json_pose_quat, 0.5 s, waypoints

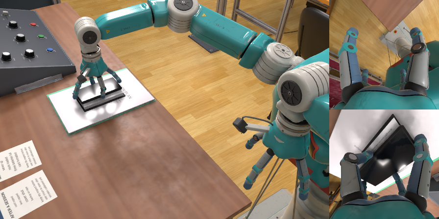R 506 -619 38, 0 0 -100, 1 -100 0, 66, tips 0 -40 123, 79 0 120, 0 40 123, -80 0 120. L 355 -13 184, 0 0 -100, 0 -100 0, 126, tips 0 73 123, 73 0 123, 0 -73 123, -73 0 123. Camera 751 189 703, -39 -62 -68, -85 53 1
{"right": {"position": [0.506, -0.619, 0.038], "rotation": [0.000, 1.000, 0.004, 0.000], "gripper": 0.066, "thumb": [0.000, -0.040, 0.123], "index": [0.079, 0.000, 0.120], "middle": [0.000, 0.040, 0.123], "ring": [-0.080, 0.000, 0.120]}, "left": {"position": [0.355, -0.013, 0.184], "rotation": [0.000, -1.000, 0.000, 0.001], "gripper": 0.126, "thumb": [0.000, 0.073, 0.123], "index": [0.073, 0.000, 0.123], "middle": [0.000, -0.073, 0.123], "ring": [-0.073, 0.000, 0.123]}}

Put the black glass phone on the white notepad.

{"right": {"position": [0.505, -0.619, 0.043], "rotation": [0.001, 1.000, 0.008, -0.003], "gripper": 0.086, "thumb": [0.000, -0.051, 0.123], "index": [0.085, 0.000, 0.117], "middle": [0.000, 0.052, 0.123], "ring": [-0.086, 0.000, 0.116]}, "left": {"position": [0.354, -0.013, 0.184], "rotation": [0.000, -1.000, -0.001, 0.001]}}
